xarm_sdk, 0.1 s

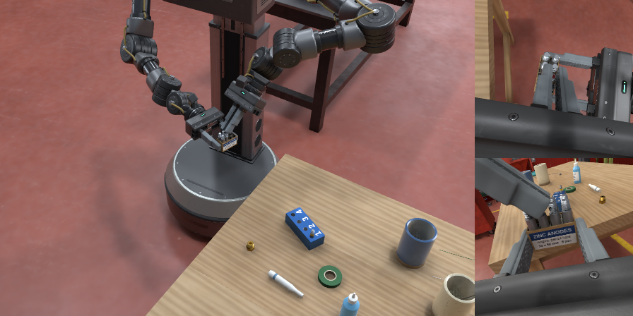R 519 297 103, 34 93 -9, 94 -34 1, 53. L 510 298 149, 64 -24 -73, -34 -94 1, 6. Camera 1478 837 1057, -65 -34 -68, -48 88 1
right.set_servo_cartesian([519.0, 296.9, 102.6, 176.6, -85.0, 73.2])
right.set_gripper_position(407)
left.set_servo_cartesian([510.4, 298.1, 148.6, 179.5, -43.1, -19.8])
left.set_gripper_position(49)

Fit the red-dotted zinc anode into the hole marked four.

right.set_servo_cartesian([518.9, 296.7, 102.7, 176.6, -85.0, 73.2])
right.set_gripper_position(369)
left.set_servo_cartesian([510.5, 297.8, 164.4, 179.7, -43.1, -19.9])
left.set_gripper_position(30)
